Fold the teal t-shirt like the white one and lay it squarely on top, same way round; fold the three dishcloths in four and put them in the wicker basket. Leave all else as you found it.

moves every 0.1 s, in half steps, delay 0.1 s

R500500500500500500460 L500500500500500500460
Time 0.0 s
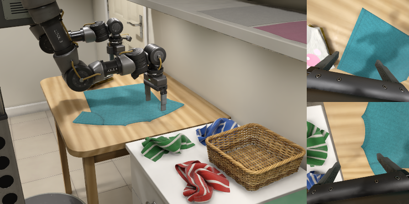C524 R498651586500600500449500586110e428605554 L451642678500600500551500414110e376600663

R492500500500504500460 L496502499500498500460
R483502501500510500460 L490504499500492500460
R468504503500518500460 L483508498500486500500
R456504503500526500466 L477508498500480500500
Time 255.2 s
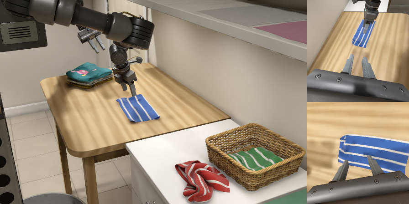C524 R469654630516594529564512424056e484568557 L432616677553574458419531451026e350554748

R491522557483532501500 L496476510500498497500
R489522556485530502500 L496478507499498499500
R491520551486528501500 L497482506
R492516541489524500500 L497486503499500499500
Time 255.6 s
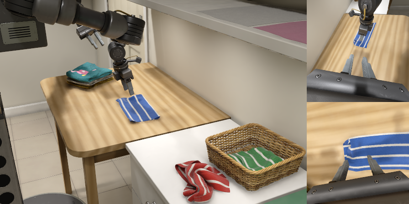C524 R467658642520597514545504411056e475570578 L431611680555573459420532450026e346551748

R494512533492518500500 L499490501
R496506519496510502500
hold
R501500499
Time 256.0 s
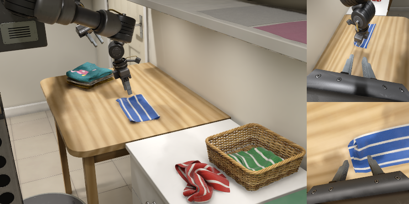C524 R466660649520598505533498405056e467571590 L431609680556572458420533450026e345550749

hold
hold
R499504501500500500497
R499510504499500501500
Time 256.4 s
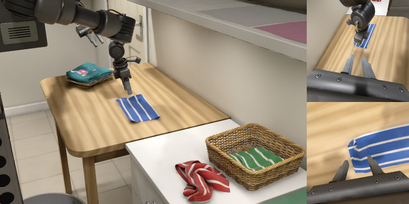C524 R466660648520598505533499405056e467571590 L431609680555572458420533450026e345550749

R497518506496500504500
R499522504496500504500
R499526504496500504500
R499526501496500504500
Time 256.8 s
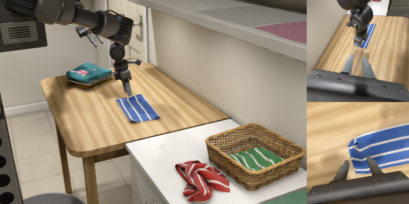C524 R466664649518598503533497405053e464572592 L431609680555572458420533450026e345550749

R500526500
R500524500
R500520500
R499514499
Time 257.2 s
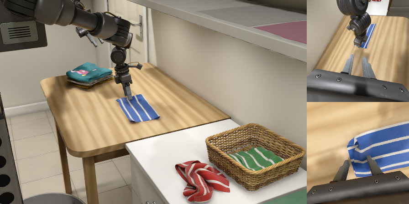C524 R465669650516599501533496406053e461574594 L431610680555572458420533450026e345550749

R500508500
hold
hold
hold
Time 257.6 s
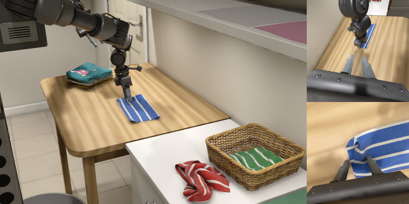C524 R465671650516599502533496406053e460575594 L431609680556572458420533450026e345550749

R503500494499500499487
R503500491
R503502491
hold
hold
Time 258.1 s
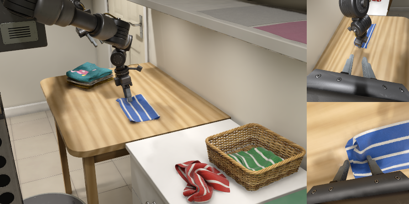C524 R465671649517599501533496406053e461576594 L431610680556572458420533450026e345550749

hold
hold
hold
R503500494500500500490
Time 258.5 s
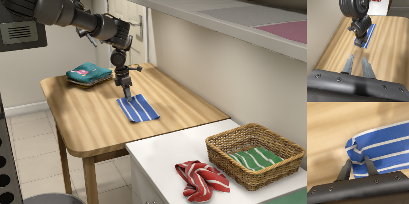C524 R466671649517599501533496406040e461576594 L431609680556572458420533450026e345550749

R504500490500500500490
R504500493500500500497
hold
hold
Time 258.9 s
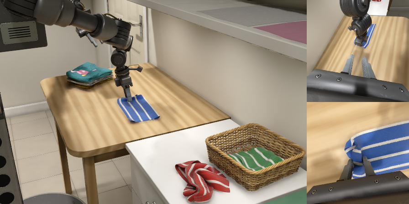C524 R466671648516599501533496406030e462576592 L431609680555572458420533450026e345550749

hold
hold
hold
hold
R501500496500500500490
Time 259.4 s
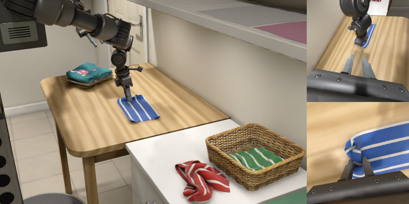C524 R466671647517599501533495406027e462576593 L431609680555572458420533450026e345550749

R503500491500500500490
R501502493500502500497
R501502496
hold
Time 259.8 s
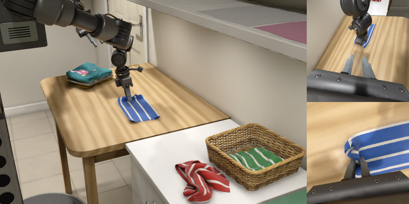C524 R466671646517599501532496405015e463576592 L431609680556572458420533450026e345550749

hold
R503502494500498500492
R504502490500498500492
R504502490500500500494
R501502496500500500494
